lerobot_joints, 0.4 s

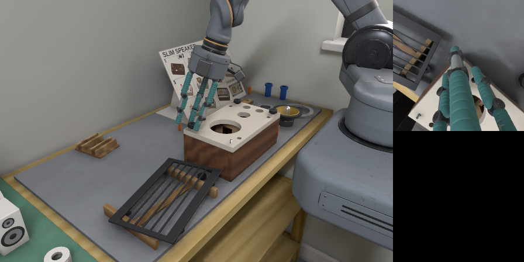R joints 63 -70 31 117 28 26 -114, 519 -22 145, 20 25 -95, 98 -13 17, 46. Torso joints 855. Base. Camera 20 584 524, 55 -70 -47, -79 -62 0
{"j1.pos": 62.7, "j2.pos": -70.2, "j3.pos": 30.6, "j4.pos": 116.7, "j5.pos": 28.2, "j6.pos": 26.5, "j7.pos": -114.3, "grip.pos": 36, "t1.pos": 855.3, "forward.pos": 0.0, "left.pos": 0.0, "turn_left.pos": 0.0}

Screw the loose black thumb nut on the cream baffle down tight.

{"j1.pos": 52.7, "j2.pos": -63.2, "j3.pos": 29.7, "j4.pos": 113.0, "j5.pos": 2.7, "j6.pos": 36.6, "j7.pos": -117.7, "grip.pos": 36, "t1.pos": 855.3, "forward.pos": 0.0, "left.pos": 0.0, "turn_left.pos": 0.0}
